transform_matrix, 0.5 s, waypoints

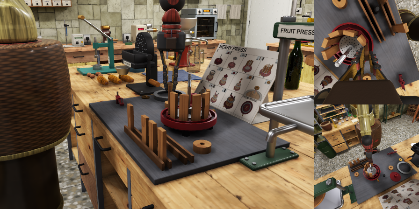R 473 -277 995, -1 1 -100, -81 59 1, 11. Base. Camera -98 -1048 1234, 53 79 -31, 83 -56 0
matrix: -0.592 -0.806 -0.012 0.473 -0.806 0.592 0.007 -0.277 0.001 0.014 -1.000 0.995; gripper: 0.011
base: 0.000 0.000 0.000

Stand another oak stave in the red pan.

matrix: -0.592 -0.806 -0.012 0.474 -0.806 0.592 0.007 -0.278 0.001 0.014 -1.000 0.983; gripper: 0.000
